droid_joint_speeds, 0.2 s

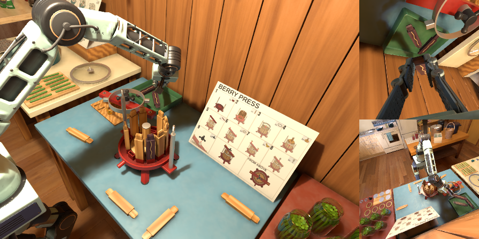R joints 4 43 -7 81 56 52 90, 703 74 207, 35 55 -76, -76 64 11, 22. Torso joints 331. Base. Camera 79 -570 787, 58 48 -66, 68 -73 7

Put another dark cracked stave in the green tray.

[0.11, 0.55, 0.43, -0.18, 0.50, -0.46, -0.88, 0.93, 0.000, 0.000, 0.000, 0.00]
